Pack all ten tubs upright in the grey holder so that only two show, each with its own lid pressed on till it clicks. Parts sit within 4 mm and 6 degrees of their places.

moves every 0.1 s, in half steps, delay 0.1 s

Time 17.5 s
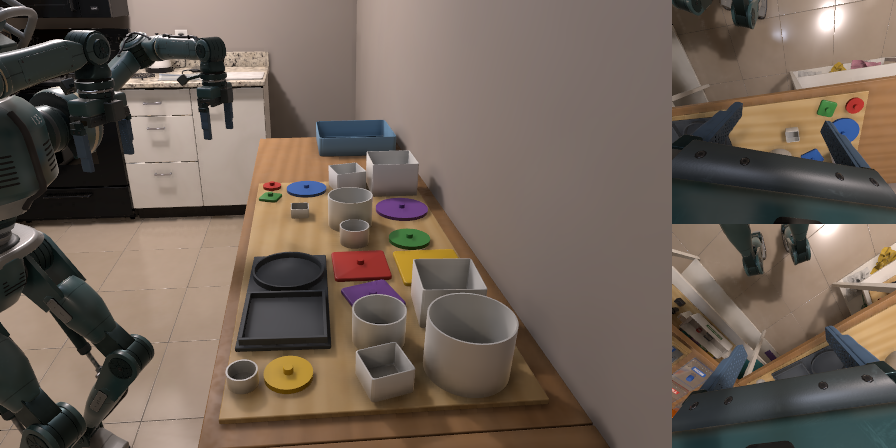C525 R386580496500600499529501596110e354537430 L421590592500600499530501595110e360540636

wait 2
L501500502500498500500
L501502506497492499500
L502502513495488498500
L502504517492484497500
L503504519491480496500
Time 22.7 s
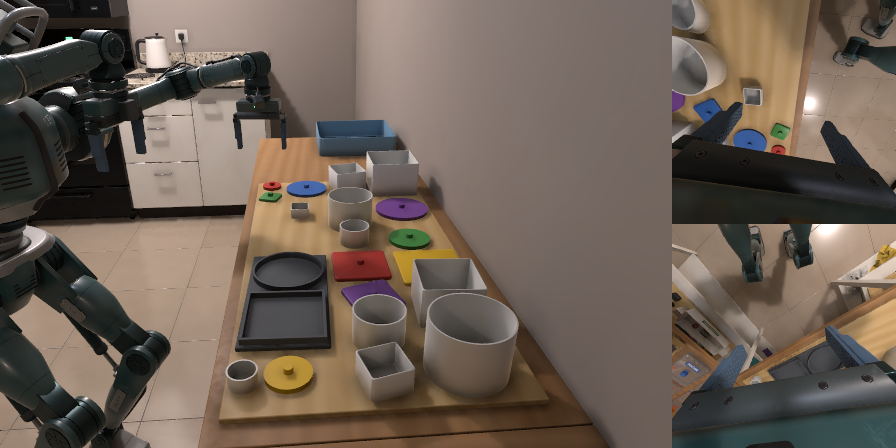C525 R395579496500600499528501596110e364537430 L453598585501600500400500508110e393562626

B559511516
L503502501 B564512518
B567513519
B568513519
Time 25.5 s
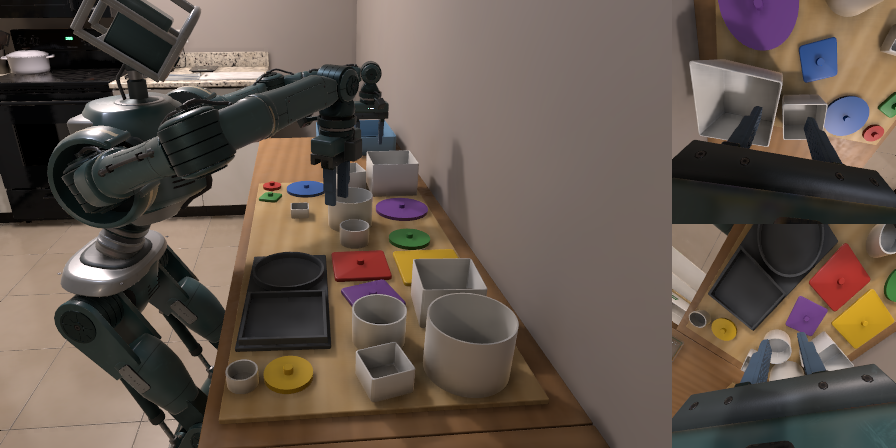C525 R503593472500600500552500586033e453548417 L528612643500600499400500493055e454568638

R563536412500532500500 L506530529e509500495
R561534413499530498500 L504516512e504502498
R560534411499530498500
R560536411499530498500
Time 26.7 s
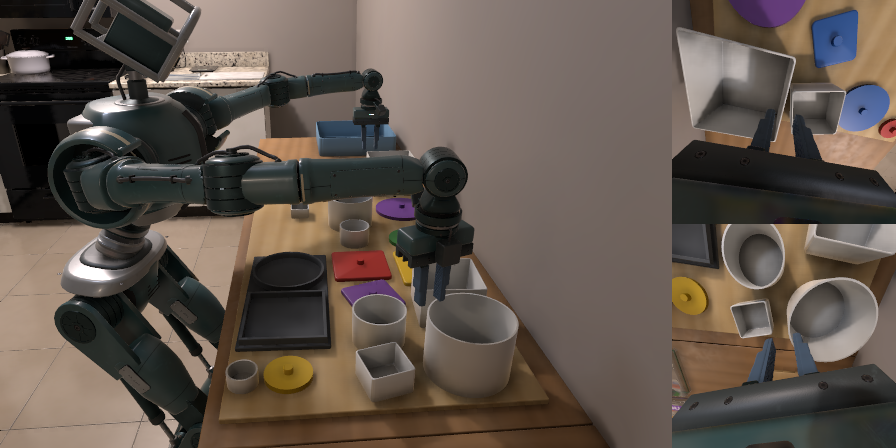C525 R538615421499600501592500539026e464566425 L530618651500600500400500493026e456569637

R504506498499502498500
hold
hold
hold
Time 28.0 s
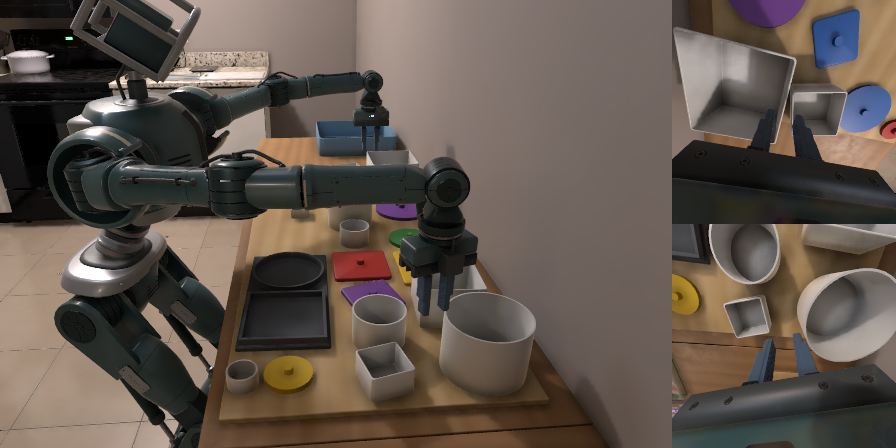C525 R539617419500600500593500538026e465567426 L530621651500600499400500493026e456570637

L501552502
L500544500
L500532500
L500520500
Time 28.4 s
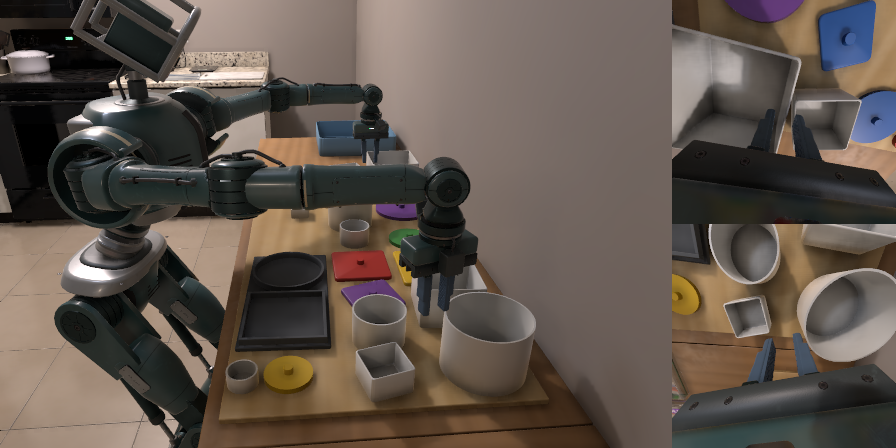C525 R539618419500600500593500538026e465567426 L530630651500600498400500493026e456573637

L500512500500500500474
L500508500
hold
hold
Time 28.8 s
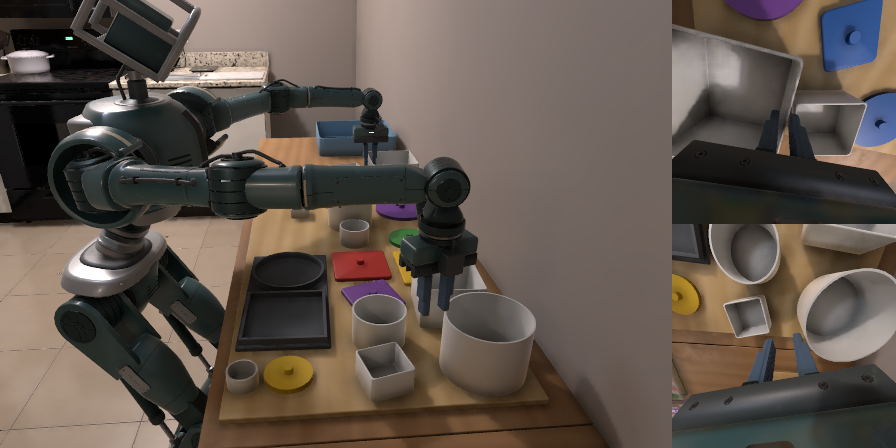C525 R539618419500600500593500538026e465567426 L530633651500600498400500493010e456575637

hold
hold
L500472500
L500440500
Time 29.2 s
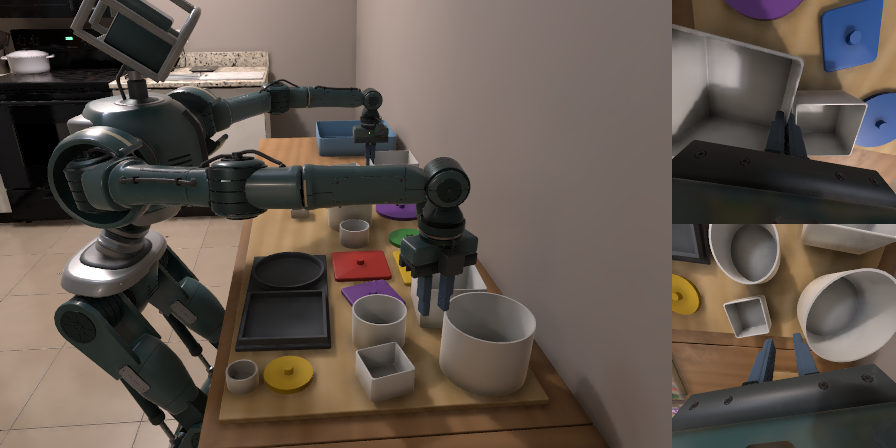C525 R539618420500600500593500538026e465567426 L530633651500600498400500493003e456575637

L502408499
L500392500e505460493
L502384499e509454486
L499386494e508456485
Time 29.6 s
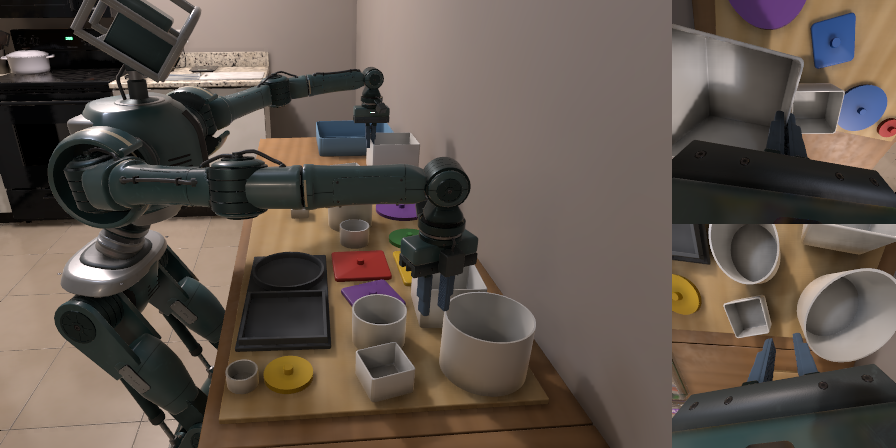C525 R540618420500600500593500538026e465567426 L530614651500600498400500493003e457569636

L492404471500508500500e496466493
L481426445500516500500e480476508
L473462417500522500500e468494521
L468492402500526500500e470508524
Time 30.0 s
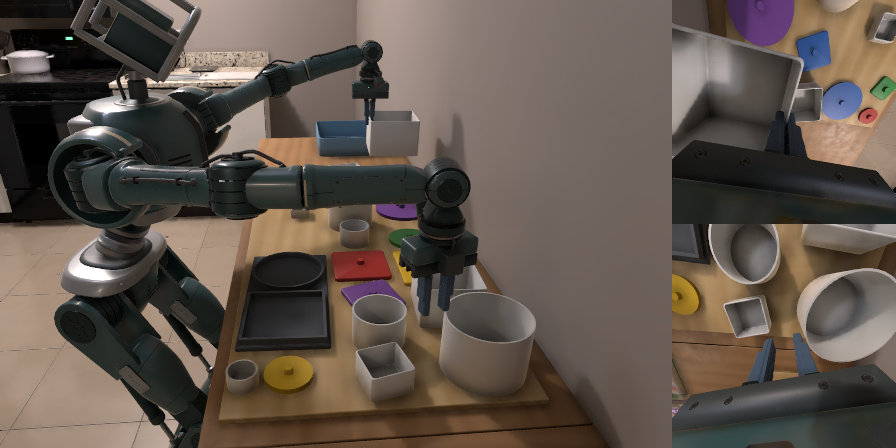C525 R539618419500600500593500538026e465567426 L527596643500600499400500501003e457562635

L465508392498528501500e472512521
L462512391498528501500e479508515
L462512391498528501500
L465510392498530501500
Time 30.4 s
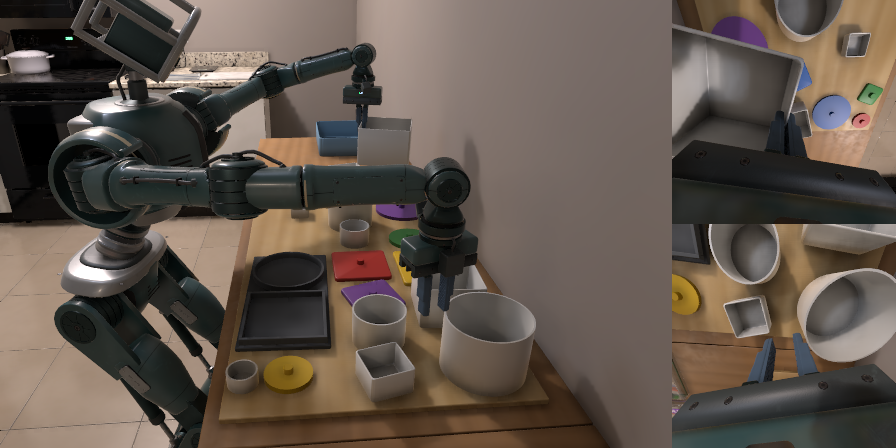C525 R539618420500600500593500538026e465567426 L520597621498600499402499521003e451563639

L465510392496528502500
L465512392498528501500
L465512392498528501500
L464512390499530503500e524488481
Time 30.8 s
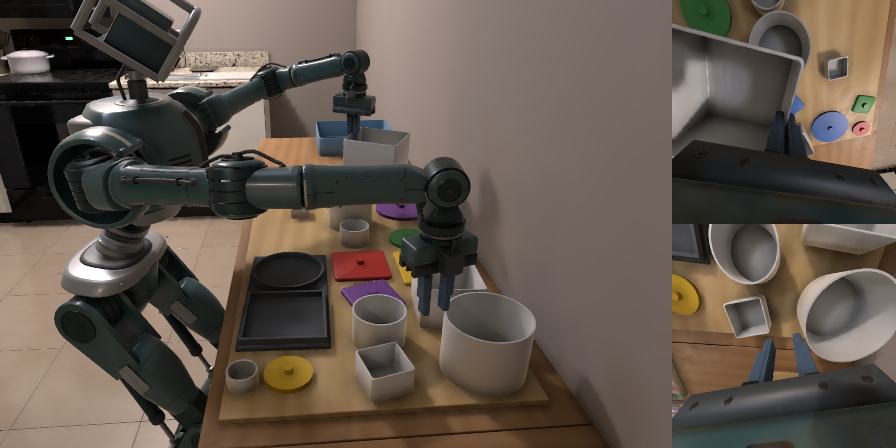C525 R539618420500600500593500538026e465567426 L512599599497600500409497541003e452564638

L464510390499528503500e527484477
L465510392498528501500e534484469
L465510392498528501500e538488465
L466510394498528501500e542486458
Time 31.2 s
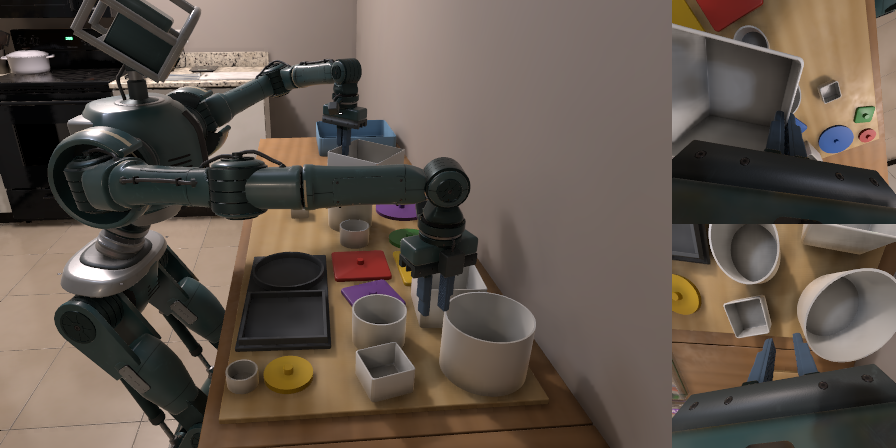C525 R539618419500600500593500538026e465567426 L505602577495600501419496559003e458561633

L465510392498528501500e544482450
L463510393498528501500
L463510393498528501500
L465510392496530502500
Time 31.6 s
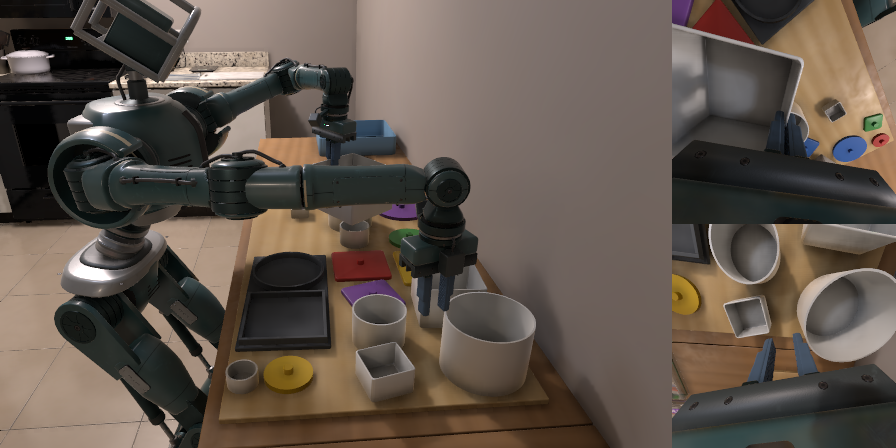C525 R539618420500600500593500538026e465567426 L497604555495600502433495574003e468558623

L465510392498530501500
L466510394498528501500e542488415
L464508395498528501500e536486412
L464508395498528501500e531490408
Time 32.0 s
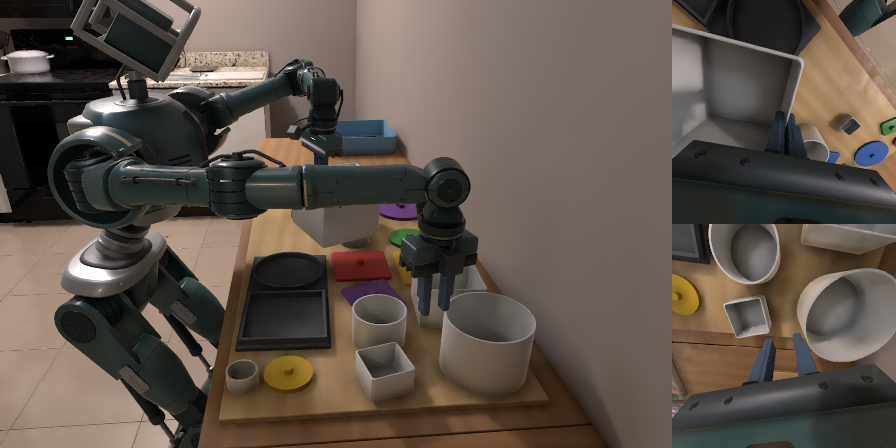C525 R539618419500600500593500538026e465567426 L490607532494600503450494586003e478555606

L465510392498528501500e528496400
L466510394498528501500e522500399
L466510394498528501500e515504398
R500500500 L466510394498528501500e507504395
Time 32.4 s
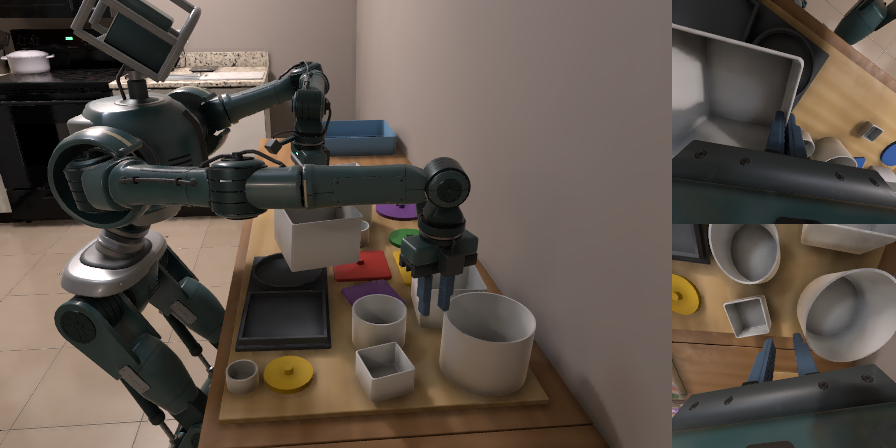C525 R540617419500600500593500538026e465567426 L483609510493600505469493595003e484554585

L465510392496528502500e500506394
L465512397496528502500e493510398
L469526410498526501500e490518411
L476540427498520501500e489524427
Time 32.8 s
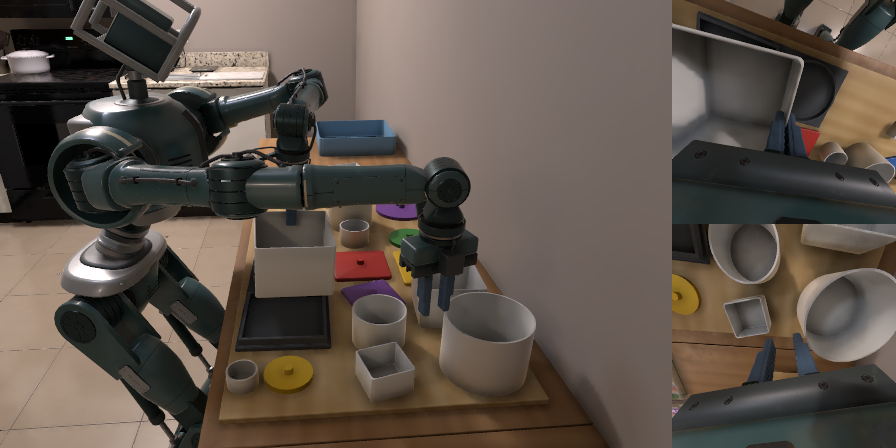C525 R540618419500600500593500538026e465567426 L476612488493600505489494599003e484556563

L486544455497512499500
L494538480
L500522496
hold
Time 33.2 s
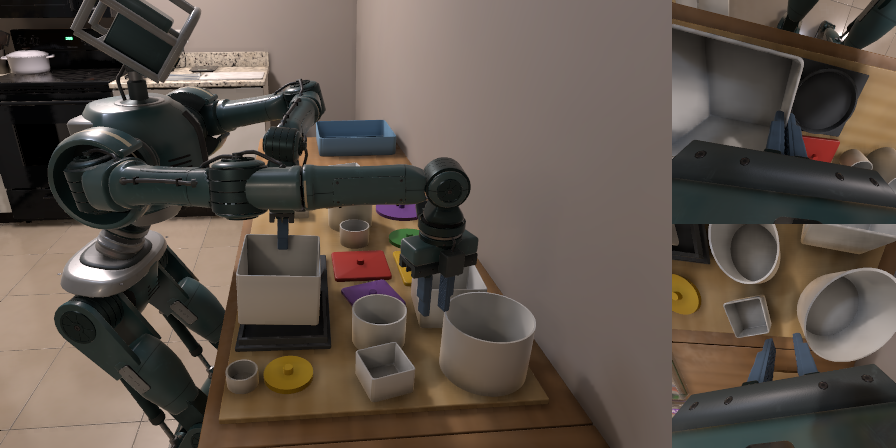C525 R540618419500600500593500538026e465567426 L473620480493600506496494600003e483560552

hold
hold
R510498497494494496500 L504510503
R520498494487490493500 L505520504
R529496494481486489500 L504522503
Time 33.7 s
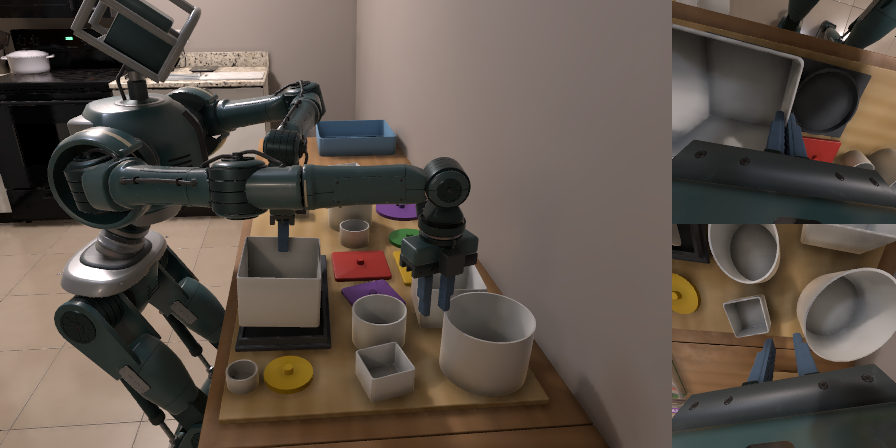C525 R540617419501600499592499539026e465567427 L473621480493600505496494600003e483561552

R535496493477482487500 L504514498
R537504492475480486500 L506508495
R534518492475482486500 L511504490
R526546493481486489500 L508506494496500497500
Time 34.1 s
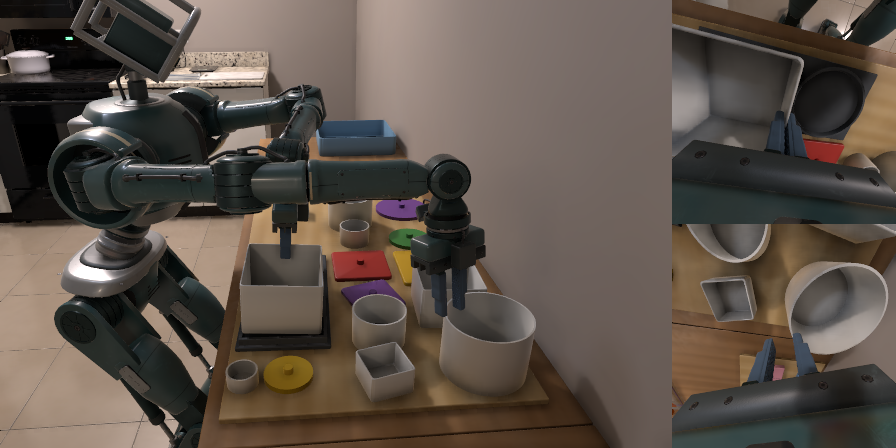C525 R547617418511598484587499550026e466567429 L474625480493600505496494600003e484563551

R513564495 L500510500493500495500
R505560497496498497500 L494514505491500491500
R502544499 L492514506492500493500
R500526500 L494514505495500496500
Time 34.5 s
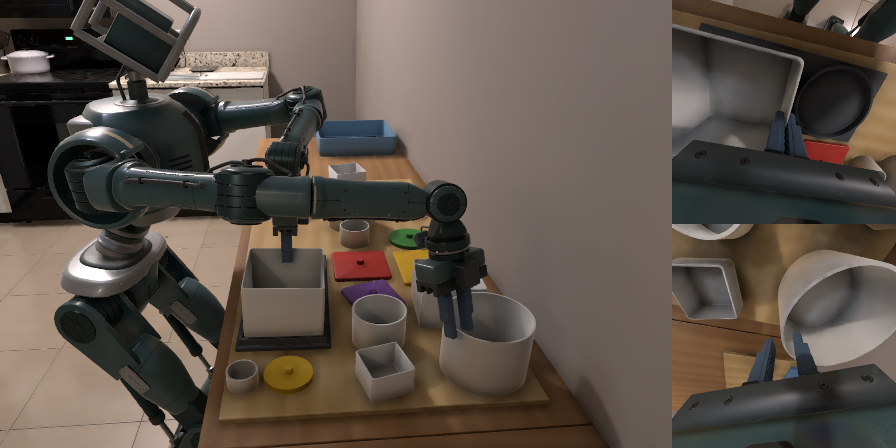C525 R551628417517596477583499555026e466572429 L475627480497600502496498600003e484564553

R500516500502500499474 L497514504
R500508500 L499512503
L500506500
hold
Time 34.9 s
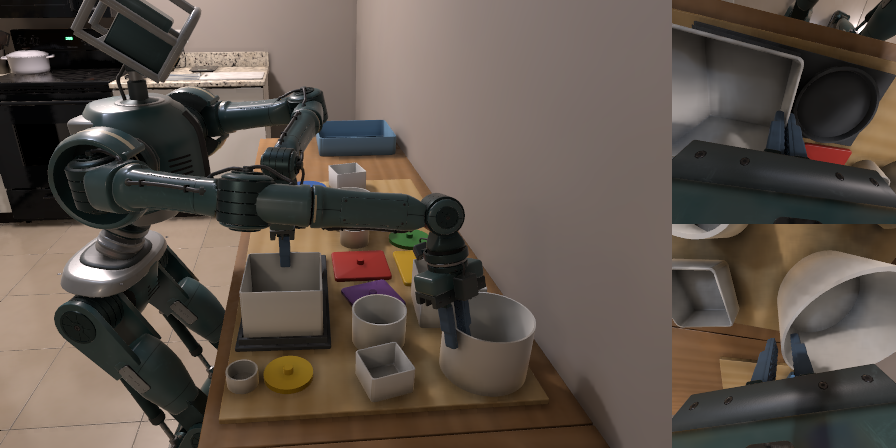C525 R551632417517596477583498556015e466573428 L474630481499600500496500600003e485565554

hold
hold
R499472503500500500500 L500504500502500499517
R497440504
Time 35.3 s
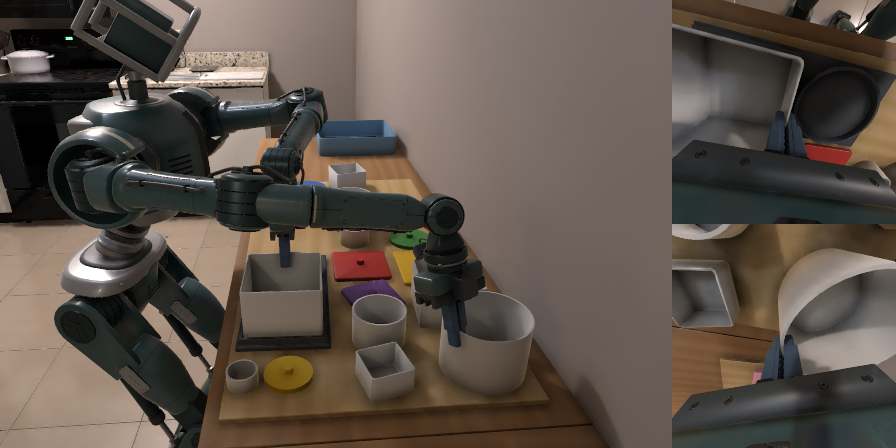C525 R550632417517596477583499556004e466574428 L474631481499600500496500600003e485565554

R495408507
R486396512500500500500 L499496498
R474390524e478432484 L500470500
R463392533e473428478 L500438500
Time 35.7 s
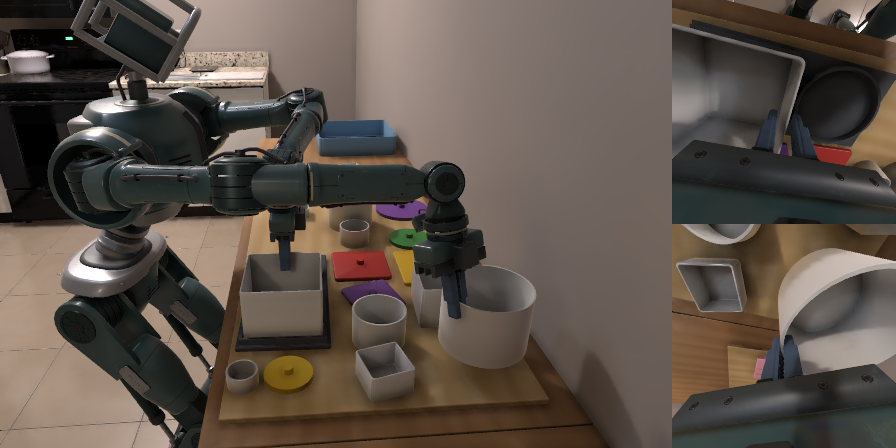C525 R549616418517596476583499556004e465565427 L474631480499600501496499600020e485565554

R450402543498500501500 L502410504500500500500
R440414553 L505402513500500500540e492448520
R431432562499500503500 L517424545500504500540e501460549
R422444567 L528458580501506502540e510480580
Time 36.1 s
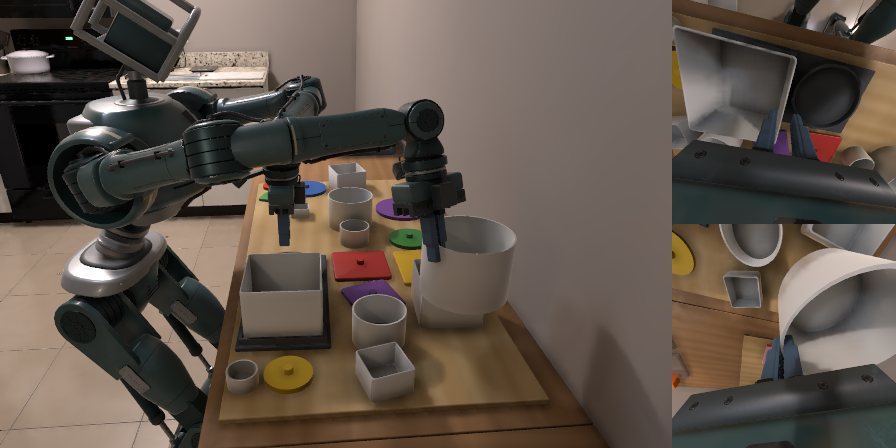C525 R539596427516595475583501556004e458551422 L474615482499600500496500600020e483557556

R419456573499500503500 L539488602501508502540
R416466577499500503500 L541504605500508500540
R412478579499500503500 L539512606500508500537
R411484577499500503500 L539512606501508502500
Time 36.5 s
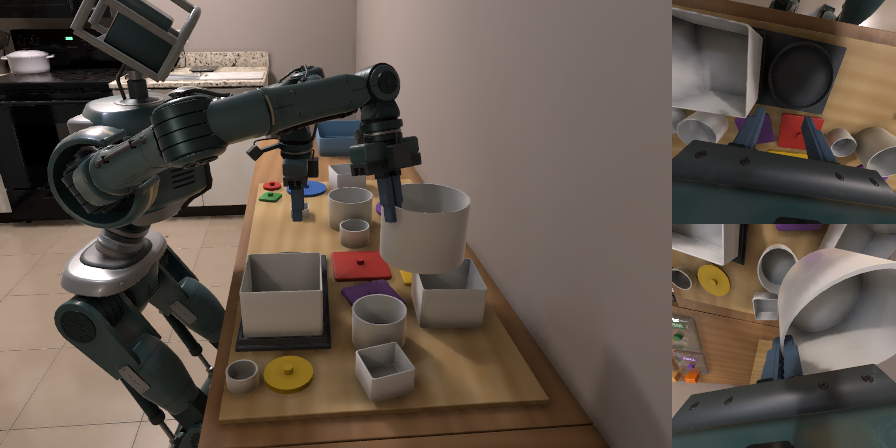C525 R522586441515595474583503556004e451543417 L481610500499600500501500600056e485556575

R412492579499500503500 L539512606501508502500
R411498580499502503500e487474509 L539512606500508500500e478514601
R411500581499500503500 L540512608502508499500e471510596
R411500580499500503500 L541510607502508499500
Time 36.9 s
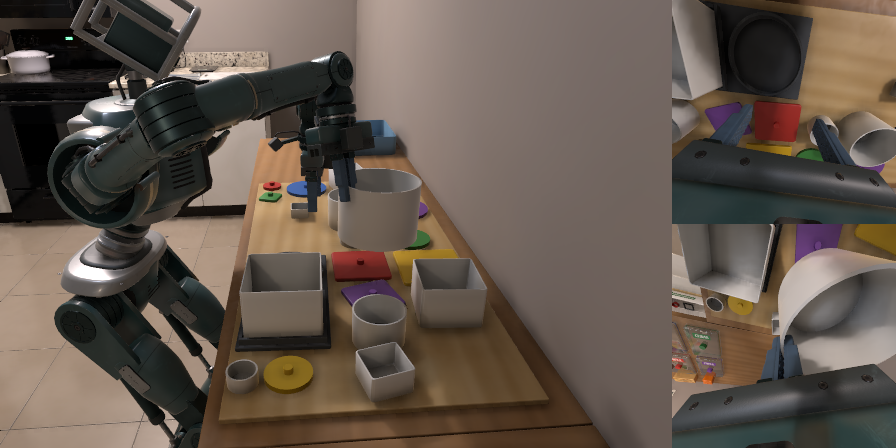C525 R504585457513595472583505555004e447538417 L489612523498600499507501600084e483560597

R412504579499500503500 L540510603501508502500
R412510579499500503500 L541512605501508502500
R412518579499500503500 L540512608500508500500
R414526578499500503500e512476545 L539512606502508499500
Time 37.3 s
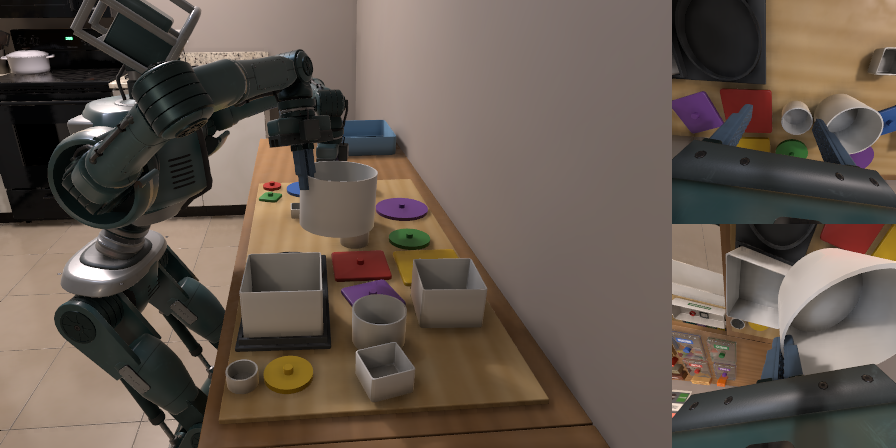C525 R485585473512595470583507556004e447533421 L497615545498600499513501599084e475564616

R417542574499500503500e517478554 L539512606502508499500
R422556572499500503500 L541512605502508499500
R433574562 L538514600500508500500
R445586551501502502500 L534518588500506500500
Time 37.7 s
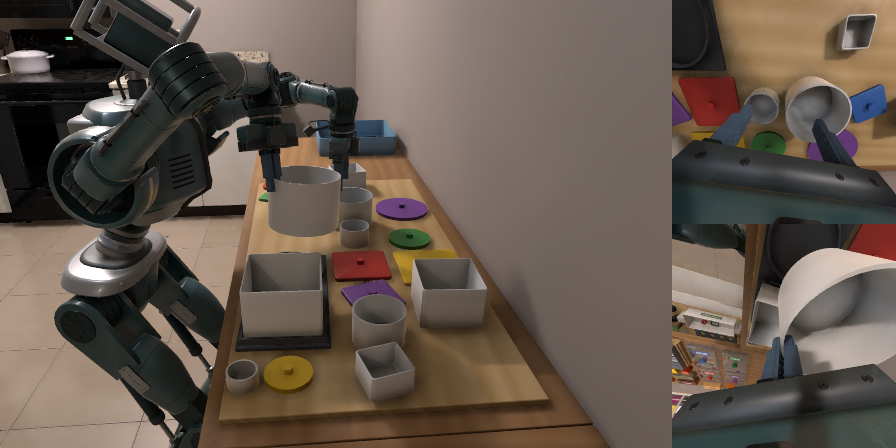C525 R468593488511594468583509555004e450529432 L505617567499600499519501598084e465568629

R461592534 L524522560500504500500
R475590522501500502500e533526542 L513524534
R488574511 L506518515502502499500e496498502
R496552505
